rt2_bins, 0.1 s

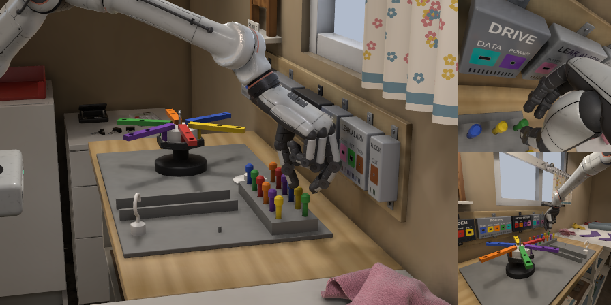R 734 -414 110, 0 0 -100, 81 -58 0, 23, tips 21 44 176, 34 88 178, 9 89 178, -14 57 94, -30 55 84. Base. Camera 243 -1760 583, 23 93 -28, 97 -24 0

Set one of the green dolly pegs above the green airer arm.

0 128 128 122 128 128 128 212 128 128 128 128 128 128 128 128 128 128 128 128 128 128 128 128 128 128
